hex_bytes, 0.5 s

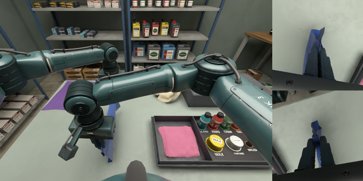R -118 383 184, 0 100 0, -100 0 4, 11. L -108 383 439, -2 100 1, 100 2 -4, 3. Base. Head 0 40. Camera 545, 0 64 77, 100 0 0

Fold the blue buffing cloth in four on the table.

7DAA767F57F58047A8EE781051F7F97F77FC79DF72800800800800800
